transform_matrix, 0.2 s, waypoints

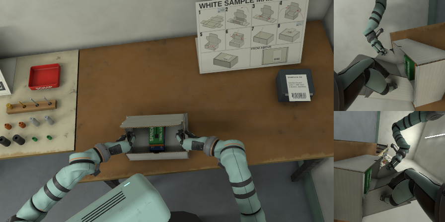R 437 -90 139, 77 35 -53, -22 93 29, 3, tips 13 24 105, 18 39 104, 4 41 105. L 443 96 135, 80 -20 -56, 11 98 -19, 0, tips 12 -27 104, 15 -38 104, 4 -38 104. Base. Camera 23 -119 1189, 43 7 -90, -3 -100 -9
right matrix: -0.597 -0.217 0.772 0.437 0.111 0.931 0.348 -0.090 -0.794 0.294 -0.532 0.139; gripper: 0.003; thumb: 0.013 0.024 0.105; index: 0.018 0.039 0.104; middle: 0.004 0.041 0.105
left matrix: -0.588 0.107 0.801 0.443 -0.095 0.975 -0.200 0.096 -0.803 -0.194 -0.564 0.135; gripper: 0.000; thumb: 0.012 -0.027 0.104; index: 0.015 -0.038 0.104; middle: 0.004 -0.038 0.104
base: 0.000 0.000 0.000

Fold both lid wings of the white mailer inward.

right matrix: -0.683 -0.180 0.708 0.423 0.100 0.937 0.334 -0.095 -0.724 0.299 -0.622 0.162; gripper: 0.008; thumb: 0.013 0.022 0.105; index: 0.018 0.043 0.105; middle: 0.004 0.045 0.105
left matrix: -0.588 0.107 0.802 0.443 -0.095 0.975 -0.200 0.095 -0.803 -0.194 -0.563 0.135; thumb: 0.013 -0.039 0.100; index: 0.016 -0.032 0.101; middle: 0.003 -0.035 0.102
